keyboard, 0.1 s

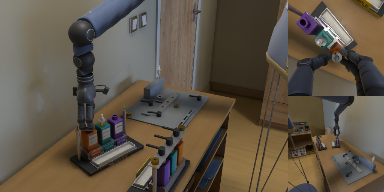R -210 679 1169, 1 100 0, -5 0 -100, 21, tips 0 -23 177, 15 20 178, -15 22 179. Base. Camera 841, 0 43 90, 100 -1 0

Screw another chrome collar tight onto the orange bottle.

> q2 x15 thumb 0 -5 2 index 0 4 1 middle 0 5 2
